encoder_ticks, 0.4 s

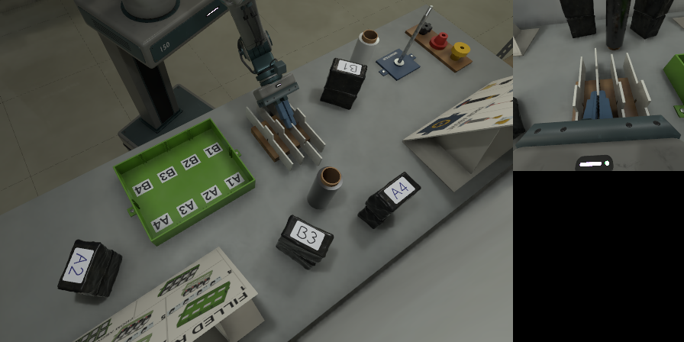R joints 19 59 29 131 28 -68 156, 569 0 48, 76 -25 -60, -30 -95 1, 3. Torso joints 563. Camera 792 -460 741, -26 37 -89, 78 62 3
2259,2715,2378,3533,2372,1277,3823,3,563

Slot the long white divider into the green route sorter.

2268,2670,2393,3551,2394,1300,3812,0,563
